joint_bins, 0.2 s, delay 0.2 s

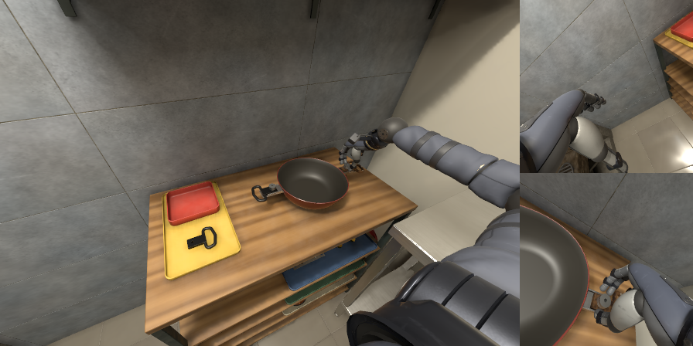R joints -17 87 18 87 79 -54 14, 496 -612 94, 0 1 -100, 96 -27 0, 31, tips 15 24 124, 24 69 125, 7 70 125, -10 41 61, -22 39 55. L joints -6 70 55 126 84 -107 19, 351 446 257, 0 0 -100, -100 0 0, 96, tips 15 12 123, 21 -106 124, 4 -106 125, -13 -107 122, -28 -104 102. Torso joints 667. Base. Head -27 39. Camera 127 -40 530, 69 -35 -63, -45 -89 0

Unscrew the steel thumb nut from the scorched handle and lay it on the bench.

97 160 132 131 118 111 224 82 128 128 128 128 129 128 128 128 128 128 128 129 128 128 128 128 128 128 128 128 128 128 255 128 128 128 128 128 128 128 128 128 128 128 128 128 128 128 128 128 128 128 128 128
